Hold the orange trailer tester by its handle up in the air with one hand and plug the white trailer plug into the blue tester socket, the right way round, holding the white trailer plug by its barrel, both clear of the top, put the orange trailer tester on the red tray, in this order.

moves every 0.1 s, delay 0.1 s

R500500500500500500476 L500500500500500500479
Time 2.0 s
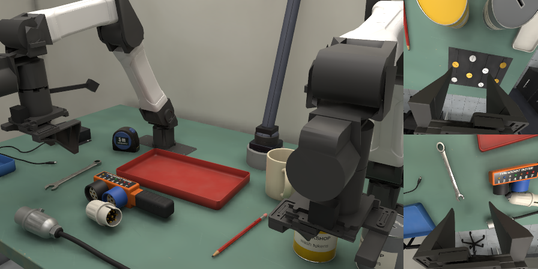C521 R424581445502600502582500443075 L546583360501600502582500443075

L497500499498500500500
L492501498494500501500
L485502497489500502500
L477501497484500503500
L471499497481499504500
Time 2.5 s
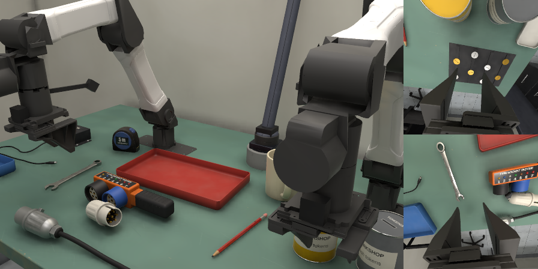C521 R424581445502600502582500443051 L542584359499600492582496443054

L470497498481498506500
R501500499500498499500 L470495499481498507500
R502501497499496499500 L470494500482498508500
R503502495498492498500 L469492502483497510500
R505503492497488496500 L469490504483497512500
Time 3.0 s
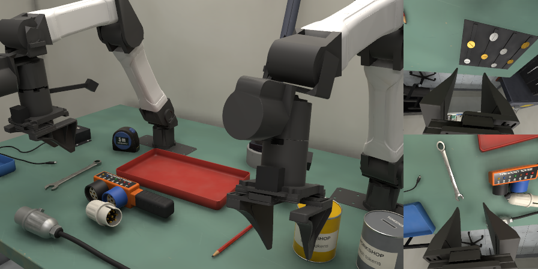C521 R425581444502600501584499446051 L527582358489592461585488448054

R507503490497486495500 L470488507484497513500
R507503488496486495500 L470487508485497513500
R508503488496486496500 L470486509486497514500
R508503489496486496500 L470486511487497515500
R507503489495485496500 L470485514488496516500
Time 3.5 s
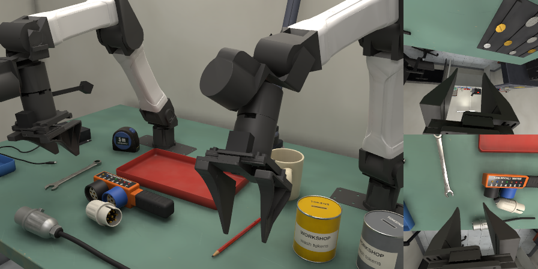C521 R428582439510599497594490467051 L512577362473575439589495455054

R507504489495485495500 L470485515489496517500
R507504489495486496500 L469486516490497518500
R508503488495486496500 L469487518492497518500
R508503488495486496500 L468487520493497518500
R508504487495485496500 L469488522494497519500
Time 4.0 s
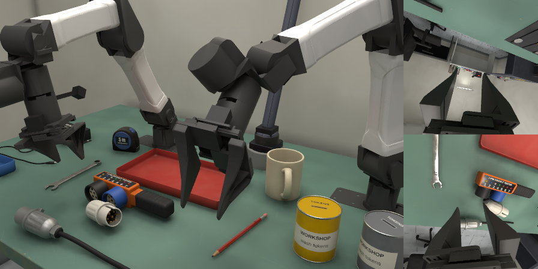C521 R432583434518598492598481492051 L496570370459554426590514460054

R508504488495486496500 L470489524495497520500
R508503488494486496500 L470491525496497520500
R508503488494486496500 L470492527497497520500
R508504488494486497500 L471496530498497519500
R509504487494486497500 L472500533500498518500
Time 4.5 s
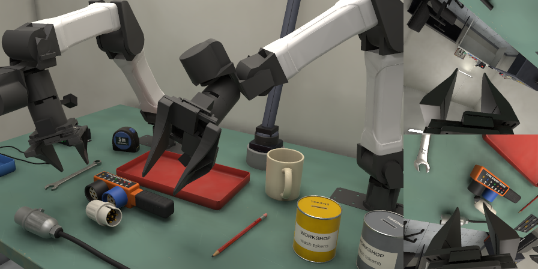C521 R435585429527596488595475517051 L481565382448532421583541462054

R509504488494486496500 L473503535501498519500
R509504487493486496500 L475504536502498519500
R509504487493486497500 L478505537502499519500
R510503487493486497500 L482505539503499519500
R510503487493486496500 L485505540504499519500
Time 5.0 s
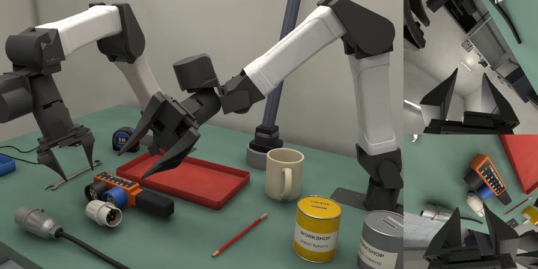C521 R440587423535592485587474542051 L469566400443516420566567466054

R511503487493487496500 L488506540505499519500
R511503487493487497500 L492506541506499519500
R511502488493487497500 L496507538506499517500
R509502489494489497500 L499507533506500515500
R508501491495491498500 L501506525505500511500
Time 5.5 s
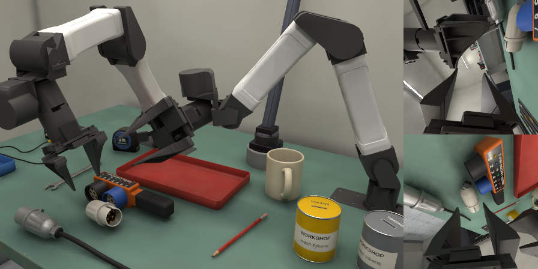C521 R445587417544588483574476563051 L464568419441505420542587474054

R506501493496493498500 L502505519504500508500
R505501496 L501503512502500505500
R502502498499498499500 L501503506501500503500
R502502499
hold
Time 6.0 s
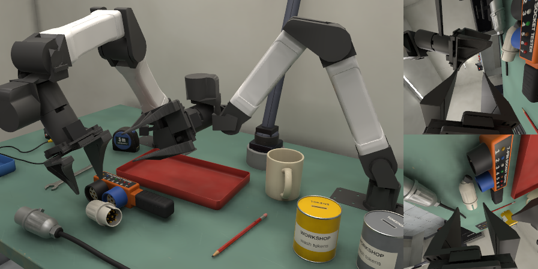C521 R446587415546587482568478570051 L464569426440502420532592478054

hold
R502506499
R505512498
R507519498500500499500
R509524498
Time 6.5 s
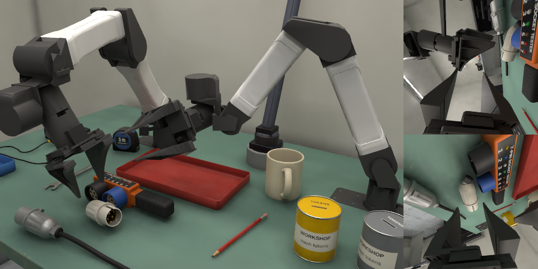C521 R448590414546587482568478570051 L464569426440502420532592478054

R509525498499499499500
R508524498
R506521498
R505515499
R504510499
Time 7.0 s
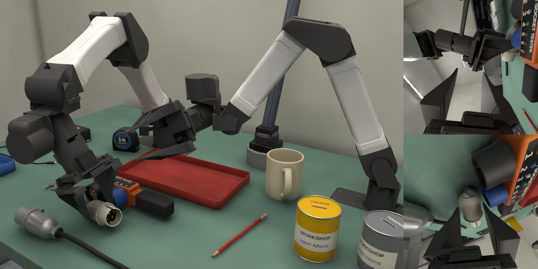C521 R451602413547586482567478571051 L464569426440502420532592478054

R503507501
hold
hold
R501501500501500499460
R501501500500500499460
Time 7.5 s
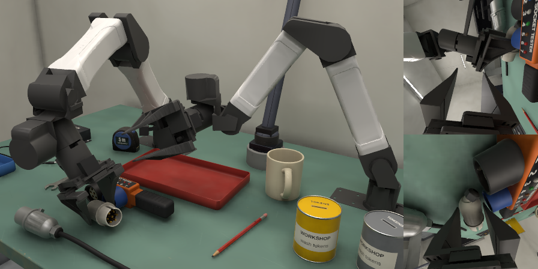C521 R451604413547586482567478571051 L464569426440502420532592478054

R502501499500500500460
R502501499500500500490
R500501500500500500490
R500494499500500500490
R501483498
R499469497500502500500
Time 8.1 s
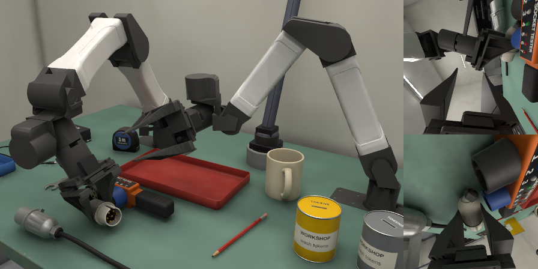C521 R451602414548586482567477570039 L464569426440502420532592478054

R498457497501506500500
R500458497502510501500
R499469497503515501500
R497482497504518500500
R499488496504518500500
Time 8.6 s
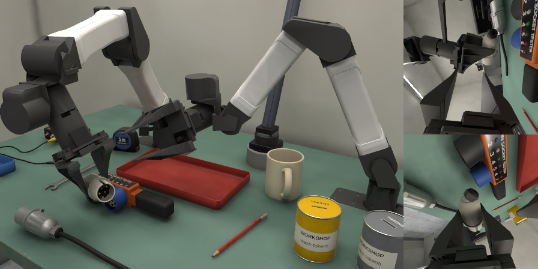C521 R450588412544587479578474557039 L464569426440502420532592478054

R499489495503518500500
R498491494503519500500
R499491494503519499500
R499490494502519499500
R499489495502519499500
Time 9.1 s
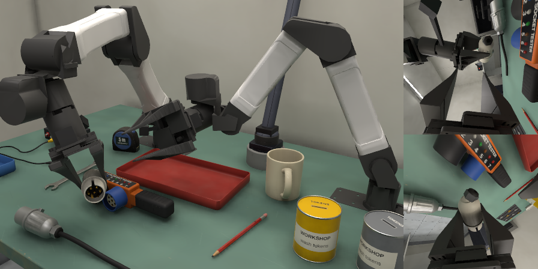C521 R450585411538589474591470528039 L464569426440502420532592478054

R499489496502519499500
R500489497503519498500
R501490498503519498500
R502489499502519498500 L500502501
R502488500501519498500 L500501501501499500500
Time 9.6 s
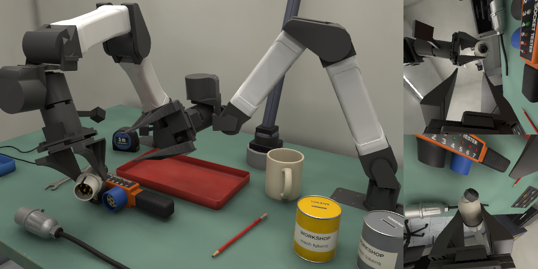C521 R450582409530590469594466495039 L464569426440502420532592478054

R502488501502519497500 L500501500501499501500
R503489502502519497500 L500500500
R503489503502519497500 L500498502501500502500
R503488505502519497500
R504488504501519497500 L500499500501500501500
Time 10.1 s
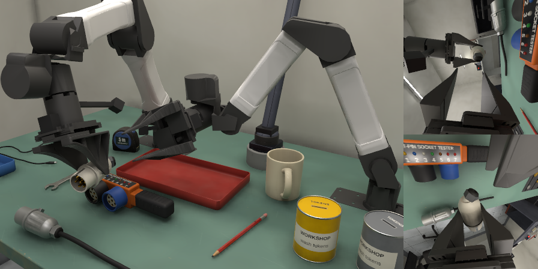C521 R452578411524590465586463464039 L464568426440502420530593480054

R504489504501519496500 L500498500501500501500
R503490505501519496500 L501497502501500501500
R503490504501519496500
R503491504500518496500 L500496500501500502500
R502491502499516497500 L500496500
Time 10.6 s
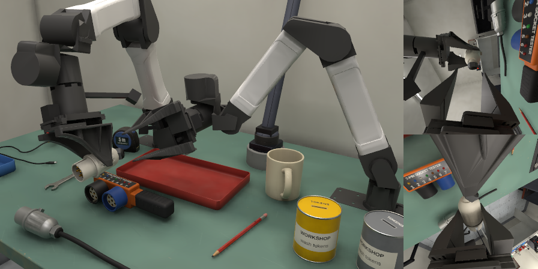C521 R454575413518591462567460437039 L464569426441503420530594481054

R502492502499512498500 L500495502501500502500
R500493501499510498500
hold
R500496499499503500500
R500496499
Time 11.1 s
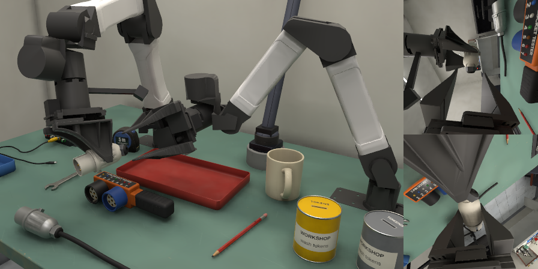C521 R455574414515590460555459427039 L464568426441502420529594482054

hold
hold
R500495499498500500500 L497496498
L492497493501500502500
L486499490
L482503485501500501500
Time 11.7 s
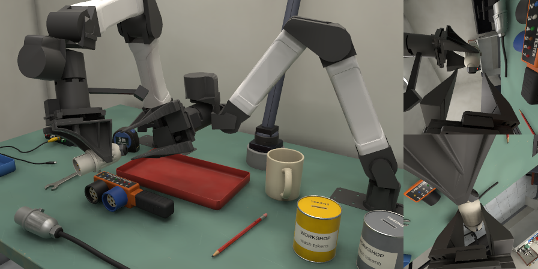C521 R454574414514591460554459426039 L463567425440502420528594482054

L480505484
L480505484
L482505486
L485504489
L490503492
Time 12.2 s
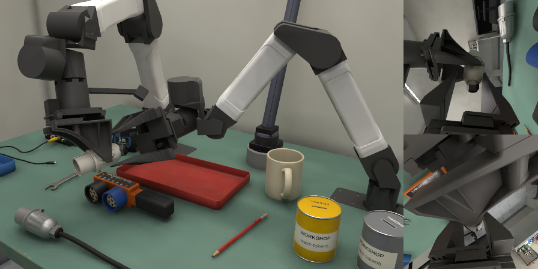C521 R454574414514591460554459426039 L454568418440502420527595483054

hold
hold
L499502500500500500500
hold
L499502498500500500460
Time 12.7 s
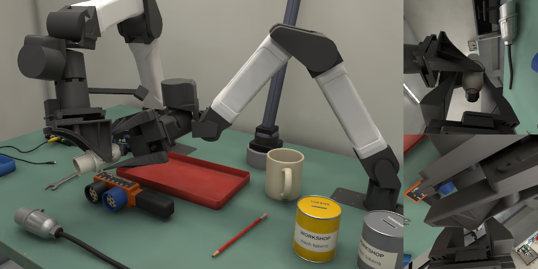C521 R454574414514591460554459426039 L452569416441502420526595483054

L499503499500500500460
L498506499500500500460
L498504497501500501490
L498504499501500500490
L498504499501500500490
hold
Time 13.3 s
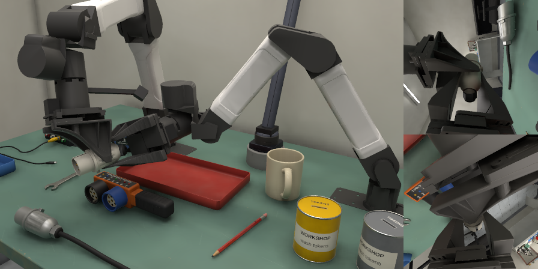C521 R454574414514591460554460426039 L452570416441502420527595483039

hold
hold
R502495498498500499519
hold
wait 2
R501493499
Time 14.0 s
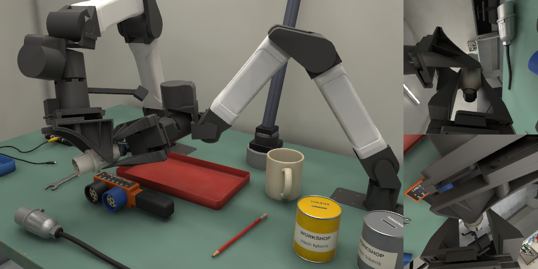C521 R454574414514591460554460426058 L452570416441502420527595483039

R500484502
R496474506499499500500
R487465513499498502500
R477464519500497505500 L499502499500500500500
R463477520502495509500 L500497499499502497500
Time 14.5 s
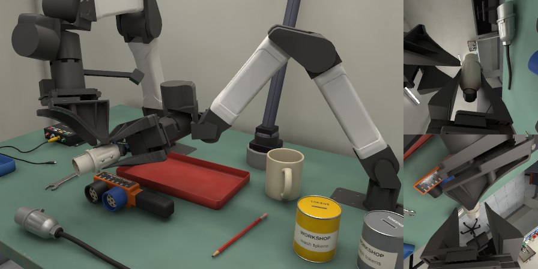C521 R451564418513591460556460427058 L452570416441502420527595483039

R454494518503492513500 L502491499497505494500
R455509514505489513500 L505479500494508492500
R465516512507487512500 L508468501492510492500
R479516507507485510500 L511463502491511492500
R492515505507484508500 L513464503491512492500
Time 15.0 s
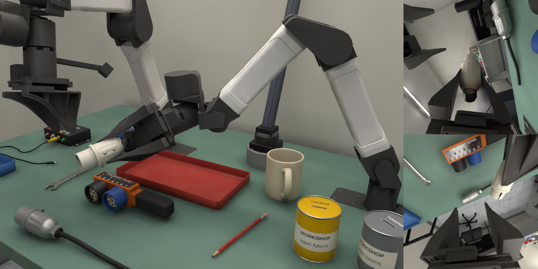C521 R432564425500594467574478437058 L454565416432505427539587470039

R501514502507483506500 L515468503491512492500
R508514499507482505500 L518471503490512491500
R514514498507482504500 L520474503489512491500
R517514498507481504500 L522475504489512491500
R518513498507481503500 L523477504489512492500
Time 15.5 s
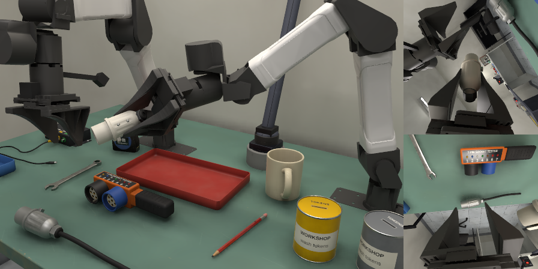C521 R435570425499597478591492460058 L462553418419507441545571447039

R519514499507481503500 L525479504489512492500
R519514499507482503500 L527481504488512493500
R519513499507482503500 L528482504488513493500
R518512498507481503500 L530484505488513493500
R518512499507481503500 L530486505488513494500
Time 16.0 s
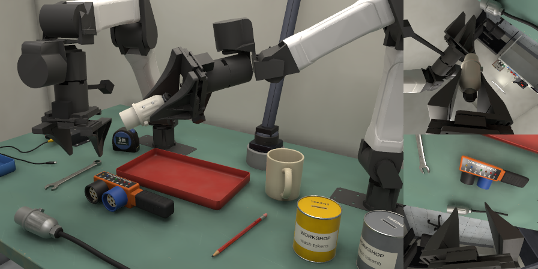C521 R444576424499599488599500490058 L475547420410512458542551425039

R518512500506481504500 L531489506487513494500
R518511500506481504500 L532491505487514494500
R517511501507481503500 L532492506488514495500
R517510500507481503500 L533493507488514496500
R518510501506481503500 L534495508487514497500
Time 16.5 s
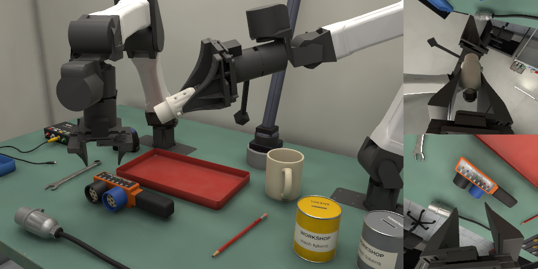C521 R452581424496600497597505522058 L491545423404518477528528408039

R518511501506481503500 L534496508487515497500
R517511502507482503500 L534498508487515497500
R516510501507481503500 L535500509487515498500
R516509501506481503500 L535502510487515499500
R516509502506481503500 L535503511487516499500
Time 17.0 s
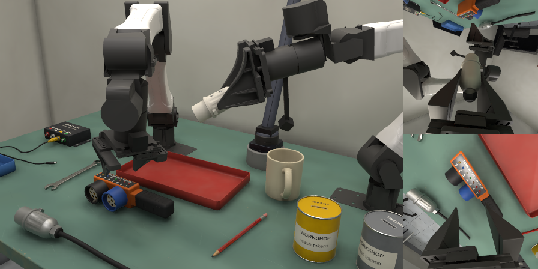C521 R461585424491599505585505552058 L508547427403523497504505400039

R517510502507482503500 L534504512488516500500
R516510502507482503500 L533506512488516501500
R514509502506484503500 L529506511489514502500
R512506501505486503500 L524505509491512502500
R509505501504489502500 L518503507493510502500
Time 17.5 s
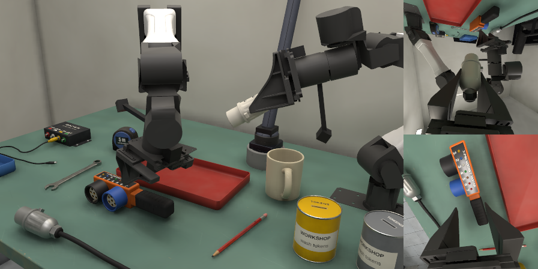C521 R469589424484598510566503575058 L524551433405527517479485403039

R506504501503492502500 L513501505495507502500
R503503501502495501500
L502497501
hold
hold
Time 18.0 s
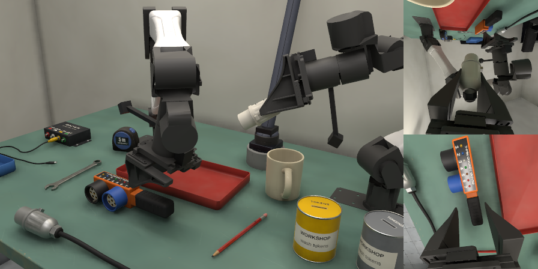C521 R471590424481598511559502581058 L529553434407528523471481406039

R501509501
R502516502
R501522503
R500525503
R499527503
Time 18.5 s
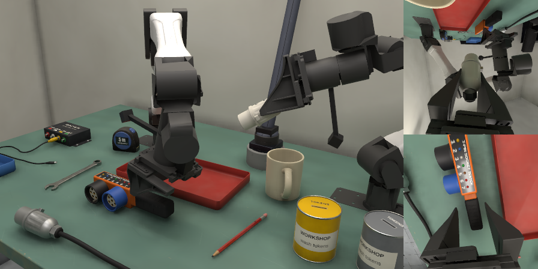C521 R471596425481598512559501581058 L529553434407528523472481406039

R498527502
R499522502
R499517502
hold
R499505501
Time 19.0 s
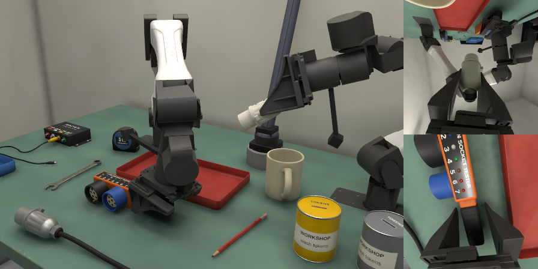C521 R471606426481598512559502581058 L529553434407528523472481406039

hold
hold
R499502501501499500460
R499502501501499500460
R499503501501500500460
R499503501500500500490
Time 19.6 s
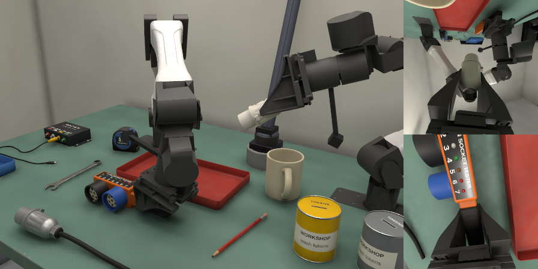C521 R471606426481598511558501582032 L529553434407528523472481406039

R499496501500500501490
R498485501501500501490
R500469503500499501500
R506453509498495503500
R511445518495491505500
R515445526493486507500
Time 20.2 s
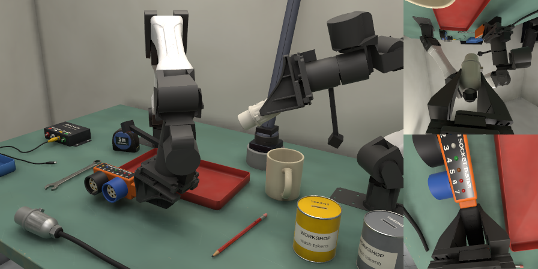C521 R472598427481598510556502583032 L529553434407528523472481406039

R514452533492484508500
R510460537491484509500
R506465538491484509500 L498495501499502502500
R503469537490483509500 L496494502497504503500
R500474535489483509500 L494491505495507504500
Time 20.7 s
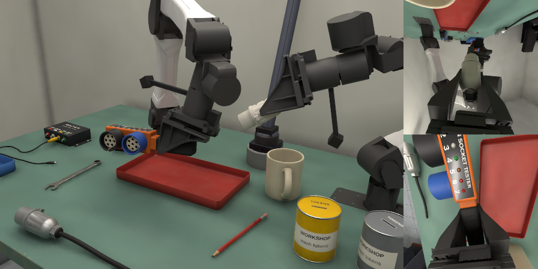C521 R481578441473596491533519592032 L529554434407528523471481406039

R497479533489483508500 L490489507494509504500
R496484530489483508500 L488488508493510504500
R496488527489483508500 L487487508492511505500
R496492523489482508500 L487487509492512506500
R497494518489482508500 L487487510493512506500
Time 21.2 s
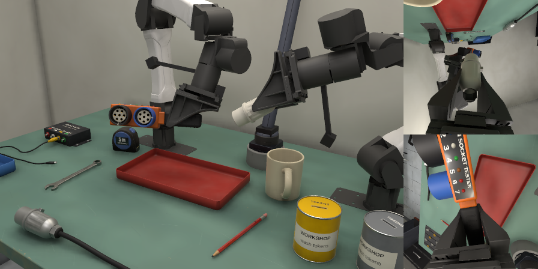C521 R484571458472590468505535593032 L526553438411530533458471414039

R498496514490482508500 L487488510493512506500
R500497510490482509500 L487488509493512506500
R503498507490482510500 L487488509493512507500
R505498504490482510500 L486488510493512507500
R508498502490482510500 L486488511493513508500
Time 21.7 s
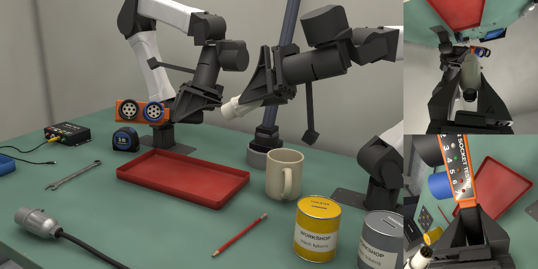C521 R485573466476583449475545586032 L520551442417530547444460428039

R509497501489482510500 L486488510494512508500
R510496501489482510500 L487489510494512508500
R511495501489482510500 L486489510494512508500
R511495501489483509500 L487489510495512508500
R510494501489485507500 L489490509496511508500
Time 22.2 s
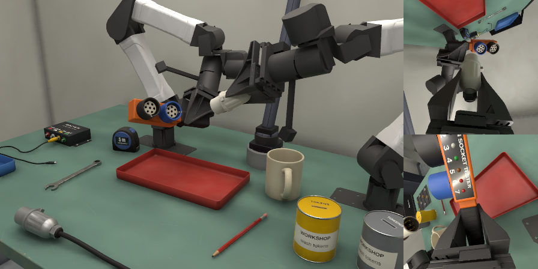C521 R491575469484574435446549569032 L514549446426530560435448444039

R507493500490488506500 L491491508497509507500
R506492499491490505500 L493491506497507506500
R504492498492493504500 L494491504498504506500
R501491496493496503500
L497492501
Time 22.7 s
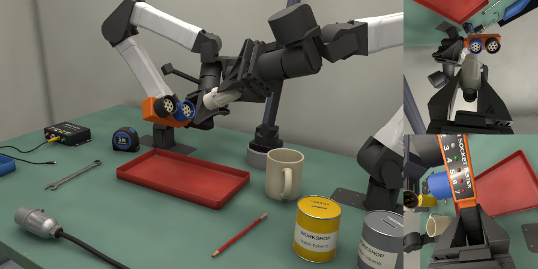C521 R495576472492568427432550554032 L511548449432528567432442455039

hold
hold
L494496503
L490498503500502503500
L486501504501502503500
L485502506
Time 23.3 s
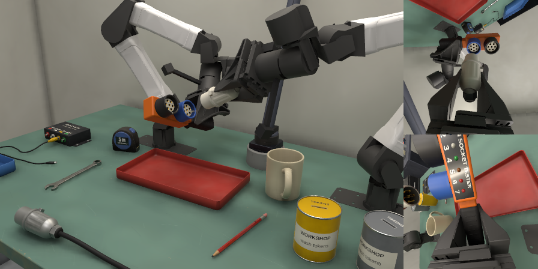C521 R495576472492568427431549553032 L509549450432528568432441456039

L484503507501501504500
L485503507
L488502507
L490500506
L494498504
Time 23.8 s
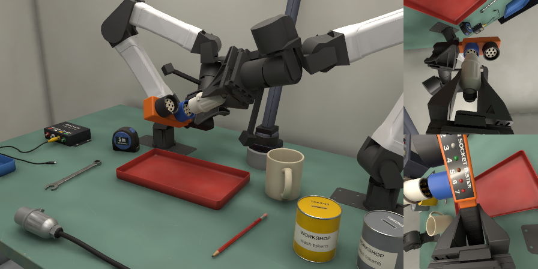C521 R495576472492568427431549553032 L503552452432526569433441456039

hold
L498496501
hold
L498496501501500502500
L498497502
L497499503501499502500
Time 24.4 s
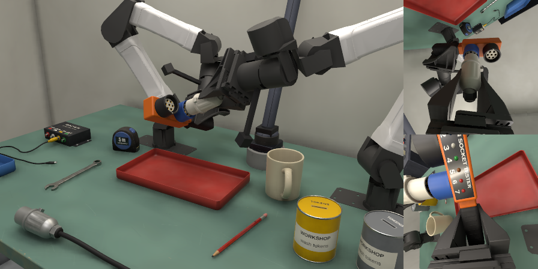C521 R495576472492568427431549553032 L502553453432525569433441455039

L496499503
L495498503
L494497503
L494497503
L493499504
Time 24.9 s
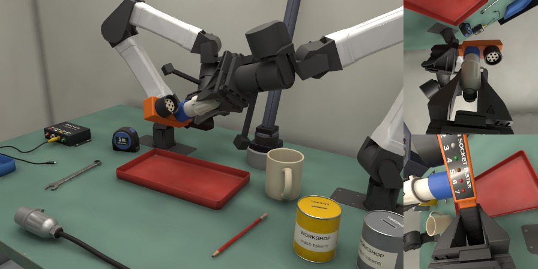C521 R495576472492568427431549553032 L500554454432525569433441454039

L491500506
L490500507
L490500506
L492499505
L494499504500501502500
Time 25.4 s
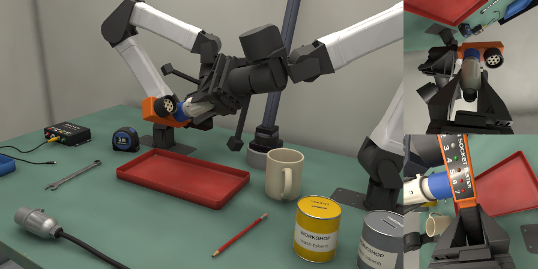C521 R495576472491568427432549554032 L497556457431524568433441454039

R503490494
hold
R506487493493497501500 L498498503
R513478489489494500500 L499504505500501500500
R521468485484491500500 L500511508500502497500
R528459482479489499500 L501519510500503495500
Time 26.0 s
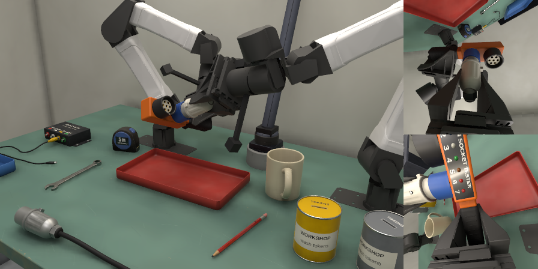C521 R494577472491568427432549554032 L497557457431525568433441454039

R535449479474488498500 L503526513500504493500
R541439477469486497500 L504533515500505490500
R544432476466485498500 L506540517499505487500
R545434477468484500500 L508544519499506486500
R545438477470483501500 L510544520498506486500
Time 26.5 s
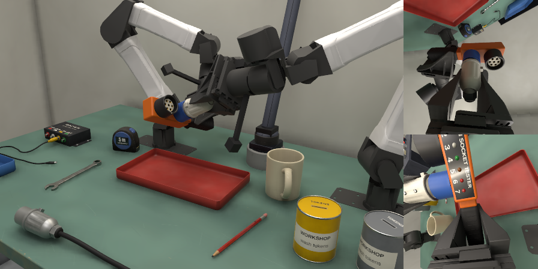C521 R495575471491566425431550552032 L497558458432525569432443454039

R545432477465486496500 L507536516499506489500
R545424477461488491500 L504529513500505492500
R545429478465487495500 L507535517500506489500
R545437478471484501500 L509544520498506486500
R545432478467486497500 L506537516499506489500
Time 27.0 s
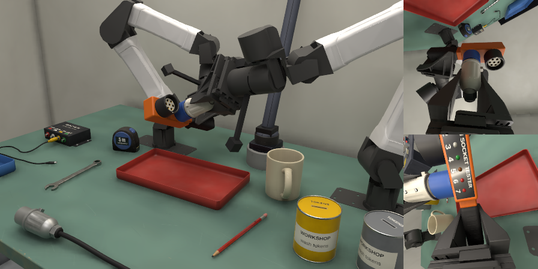C521 R495575471492565424431551551032 L497558458432525569432443454039

R544424477462489492500 L503529513500505492500
R544429478465487495500 L506535516499506490500
R544437479471485501500 L509543520498506486500
R544431479467486497500 L506537516499505489500
R544424478463488492500 L504530512500505492500
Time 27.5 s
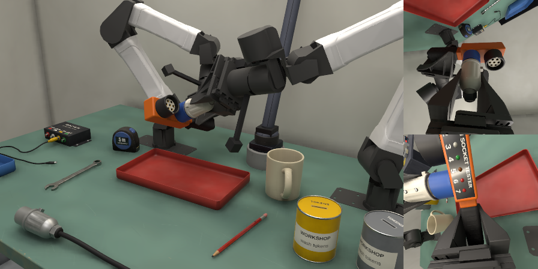C521 R495575471492566425430550551032 L497558458432526569432443454039

R544429478466487495500 L506535515500506490500
R544438479471485501500 L508545519498505485500
R544432479468487497500 L506537516499505488500
R543424478462489492500 L503529511500504492500
R543429478466487496500 L506535515499505490500
